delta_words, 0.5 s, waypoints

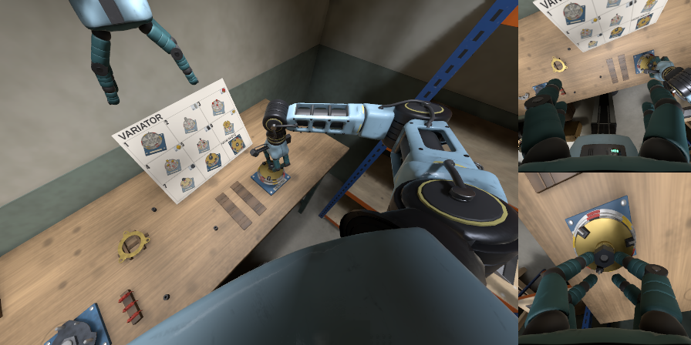R 64 525 391, 8 100 3, -45 0 89, 24, tips 19 -20 131, 19 20 131, -19 18 131, -19 -19 131. L -188 165 303, 0 100 0, 89 0 45, 112, tips 19 66 131, 19 -66 131, -19 -66 131, -19 66 131. Base. Camera 619, 0 83 55, 100 0 0

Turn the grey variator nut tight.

R left 3 near 21 tipaway 1 cw 71 close 18t500515494i500479492m500481492r500519492 L right 0 B500500500
